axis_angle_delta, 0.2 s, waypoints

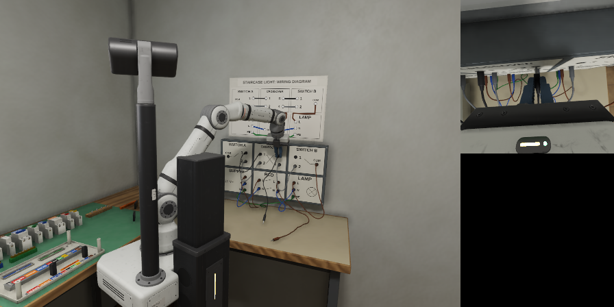R -54 -685 319, 12 -41 -91, -96 -28 0, 10. Base. Camera -730 605 556, 61 -78 -16, -79 -62 2

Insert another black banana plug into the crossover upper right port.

position: 0.2 -1.0 0.0; rotation: -0.94 0.13 -0.30 0.2; gripper: 0.0
base: 0.0 0.0 0.0
